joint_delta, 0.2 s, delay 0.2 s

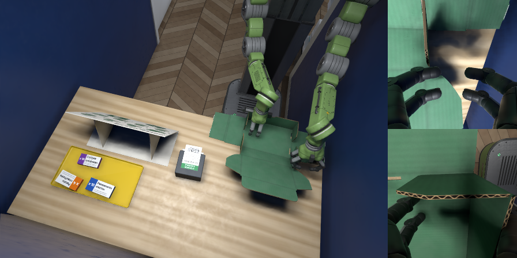R joints -17 0 38 63 47 -125 -117, 499 -54 17, -1 6 -100, -100 3 1, 99, tips 18 -58 145, 18 57 146, -18 56 146, -18 -55 147. L joints -8 31 34 31 18 -101 -51, 693 172 92, 23 20 -95, -2 98 20, 32, tips 19 24 130, 18 -24 131, -18 -24 131, -18 24 130. Torso joints 716. Base. Camera 1112 -249 1101, -42 -9 -90, -24 97 2

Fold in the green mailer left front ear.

R509527482460518497494498t500500502i500499500m500500500r500500500 L494345614592529436524500t500500500i500500500m500500500r500500500 T499 B500500500
